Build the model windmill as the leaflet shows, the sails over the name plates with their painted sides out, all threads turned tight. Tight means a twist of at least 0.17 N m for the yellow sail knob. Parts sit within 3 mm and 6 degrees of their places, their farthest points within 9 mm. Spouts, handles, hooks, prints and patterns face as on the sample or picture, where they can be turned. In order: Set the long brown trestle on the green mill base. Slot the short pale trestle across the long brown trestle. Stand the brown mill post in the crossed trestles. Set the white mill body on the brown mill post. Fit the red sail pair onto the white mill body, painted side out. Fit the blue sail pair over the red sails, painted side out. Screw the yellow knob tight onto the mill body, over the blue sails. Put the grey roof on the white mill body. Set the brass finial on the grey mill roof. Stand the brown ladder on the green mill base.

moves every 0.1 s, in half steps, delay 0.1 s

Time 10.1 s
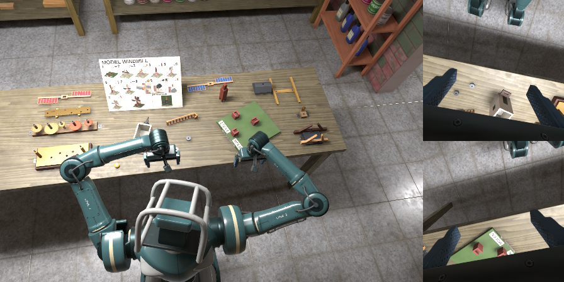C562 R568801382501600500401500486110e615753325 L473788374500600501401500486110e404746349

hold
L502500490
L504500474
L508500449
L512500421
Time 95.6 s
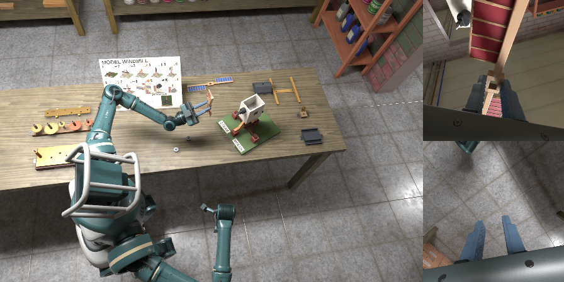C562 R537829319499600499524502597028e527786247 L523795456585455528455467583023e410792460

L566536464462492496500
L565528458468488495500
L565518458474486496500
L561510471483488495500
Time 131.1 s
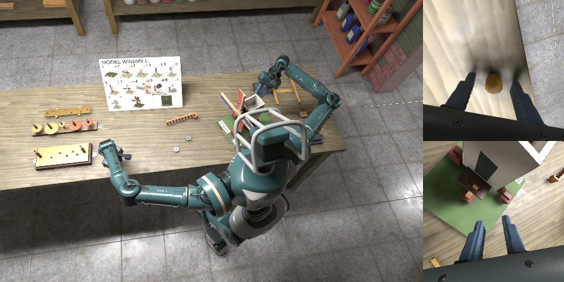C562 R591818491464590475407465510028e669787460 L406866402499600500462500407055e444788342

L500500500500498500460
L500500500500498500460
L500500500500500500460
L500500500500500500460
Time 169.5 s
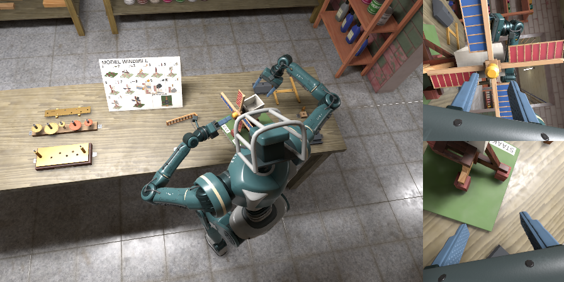C562 R598827504462590480415474546089e668789460 L546806444581498558520407470046e460832355

R523532548493536493500
R523530548493536493500
R523530548491536495500
R523532548491536495500
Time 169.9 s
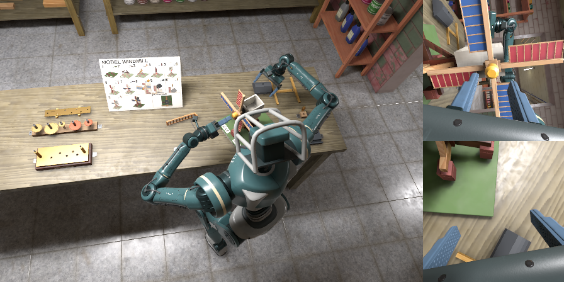C562 R602833513462591484428481566110e667790461 L546806444581498558520407470046e460832355

R523532550491536493500
R523530548493536493500
R523530548493536493500
R525530548493536493500
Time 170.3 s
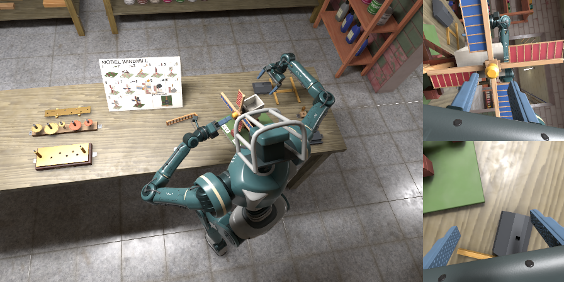C562 R607840524462592488447489584110e663792464 L546806444581498558520407470046e460832355

R521530548491536493500
R523530548491536493500e471500518
R523530544493534493500
R517522535495526495500
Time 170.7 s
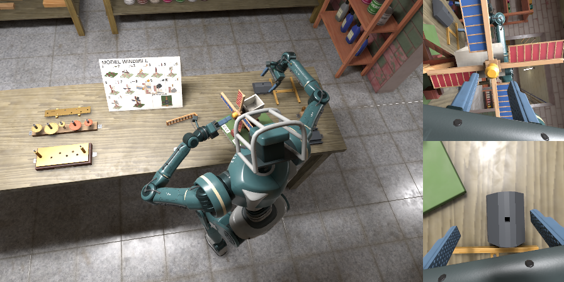C562 R613847534464593491471498596110e658793468 L546806444581498558520407470046e460832355

R510516524496518497500 L500500500
R506508513498510498500
hold
hold
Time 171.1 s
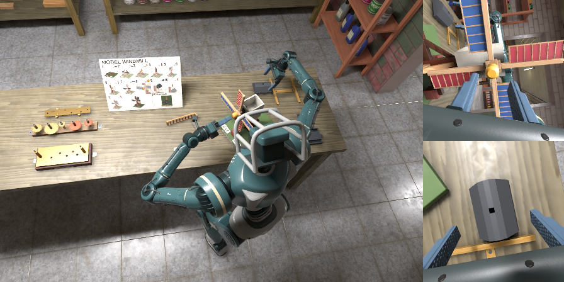C562 R615850539466594493486502599110e654794470 L546806444581498558520407470046e460833355

hold
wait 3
R500498502
hold
R500500500
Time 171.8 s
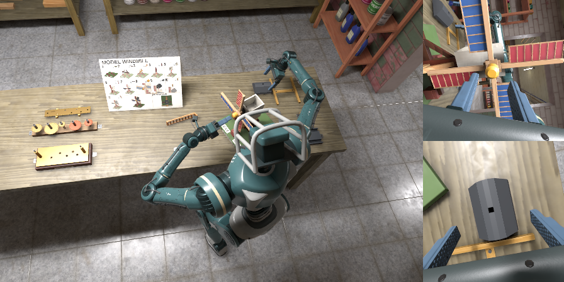C562 R615850539466594494486501599110e653794470 L546806444581498558520407470046e460833355

hold
R500502500
R496510499
R492522497
R484542496
R480556497
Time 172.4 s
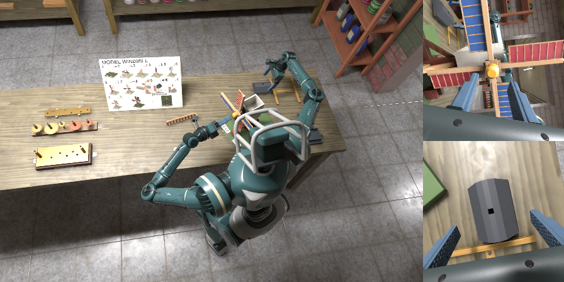C562 R614853539466594494486501599110e653795471 L546806444581498558520407470046e460833355

R478558497
R483548495
R488534496
R494518499502500502500
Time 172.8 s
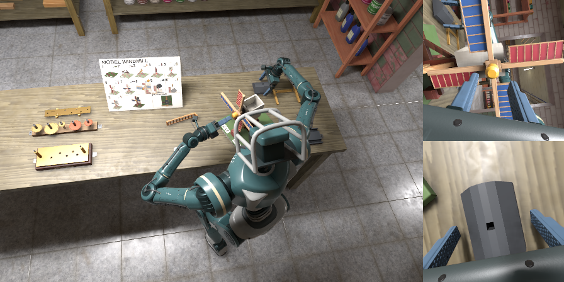C562 R610864538466594494486501599110e650799471 L546806444581498558520407470046e460833355

R498506500
hold
hold
R500500502500500500460
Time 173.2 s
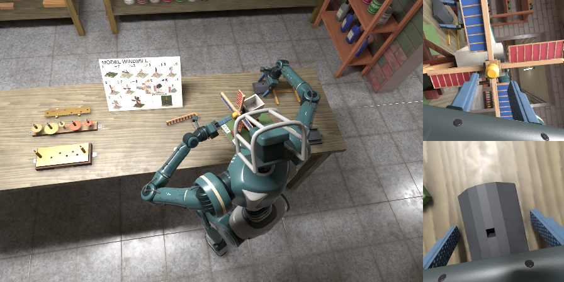C562 R610866538465594494486501599110e651800471 L546806444581498558520407470046e460833355

R500500500500500500460
R500500500500500500460
R500500500500500500460
R500500500500500500460
